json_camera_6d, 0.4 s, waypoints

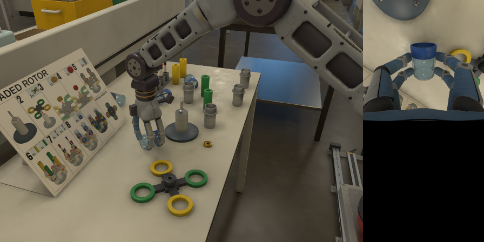R -102 58 962, 0 85 52, 54 44 -72, 44, tips 18 -29 146, 18 31 146, -18 31 146, -18 -29 146. Base. Camera 601, 0 -85 -52
{"arm": {"position": [-0.102, 0.058, 0.962], "rotation": [0.840, -0.287, 0.461, 0.542, 0.438, -0.717], "gripper": 0.044, "thumb": [0.018, -0.029, 0.146], "index": [0.018, 0.031, 0.146], "middle": [-0.018, 0.031, 0.146], "ring": [-0.018, -0.029, 0.146]}, "base": [0.000, 0.000, 0.000]}

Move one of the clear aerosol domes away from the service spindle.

{"arm": {"position": [-0.102, 0.067, 0.957], "rotation": [0.839, -0.287, 0.463, 0.544, 0.434, -0.718], "gripper": 0.029, "thumb": [0.018, -0.013, 0.141], "index": [0.018, 0.005, 0.138], "middle": [-0.018, 0.005, 0.138], "ring": [-0.018, -0.005, 0.138]}, "base": [0.000, 0.000, 0.000]}
